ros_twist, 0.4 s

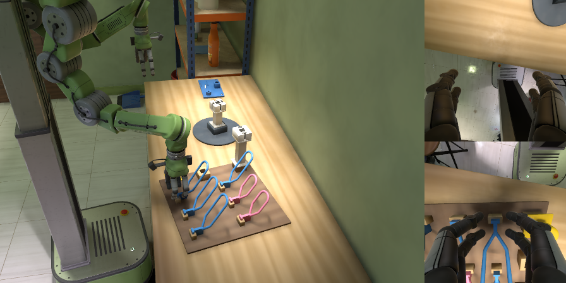R 310 -422 858, -4 0 -100, -2 100 0, 38, tips 18 -27 147, 18 26 147, -18 26 147, -18 -27 147. L 340 187 1046, 0 0 -100, 0 -100 0, 126, tips 18 74 147, 18 -74 147, -18 -74 147, -18 74 147. Base. Camera 102 -1337 1737, 28 76 -59, 94 -33 1

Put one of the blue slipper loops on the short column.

right_twist: {linear: {x: 0.064, y: 0.001, z: -0.037}, angular: {x: 0.00, y: 0.00, z: 0.00}}
right_gripper: {position: 0.032}
right_thumb: {thumb_x: 0.000, thumb_y: 0.008, thumb_z: -0.001}
right_index: {index_x: 0.000, index_y: -0.010, index_z: -0.002}
right_middle: {middle_x: 0.000, middle_y: -0.012, middle_z: -0.002}
right_ring: {ring_x: 0.000, ring_y: 0.009, ring_z: -0.002}
left_twist: {linear: {x: 0.000, y: 0.000, z: 0.000}, angular: {x: 0.00, y: 0.00, z: 0.00}}
left_gripper: {position: 0.126}
left_thumb: {thumb_x: 0.000, thumb_y: 0.000, thumb_z: 0.000}
left_index: {index_x: 0.000, index_y: 0.000, index_z: 0.000}
left_middle: {middle_x: 0.000, middle_y: 0.000, middle_z: 0.000}
left_ring: {ring_x: 0.000, ring_y: 0.000, ring_z: 0.000}
cmd_vel: {linear: {x: 0.000, y: 0.000}, angular: {z: 0.000}}
